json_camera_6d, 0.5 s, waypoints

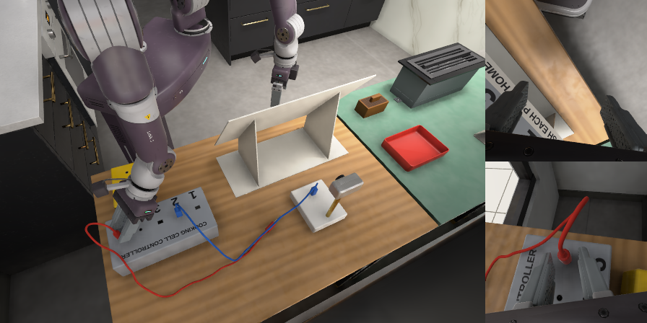R -293 167 651, -49 80 34, -68 -60 42, 32. L 123 -226 912, -2 59 80, 32 -76 57, 94. Base. Camera 720, 1 -60 -80
{"right": {"position": [-0.293, 0.167, 0.651], "rotation": [-0.544, 0.025, -0.839, -0.680, -0.600, 0.423], "gripper": 0.032}, "left": {"position": [0.123, -0.226, 0.912], "rotation": [-0.947, -0.268, 0.180, 0.322, -0.759, 0.566], "gripper": 0.094}, "base": [0.000, 0.000, 0.000]}

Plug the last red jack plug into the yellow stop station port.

{"right": {"position": [-0.283, 0.149, 0.643], "rotation": [-0.548, 0.023, -0.836, -0.680, -0.595, 0.429], "gripper": 0.032}, "left": {"position": [0.123, -0.227, 0.912], "rotation": [-0.947, -0.267, 0.181, 0.322, -0.758, 0.567], "gripper": 0.094}, "base": [0.000, 0.000, 0.000]}
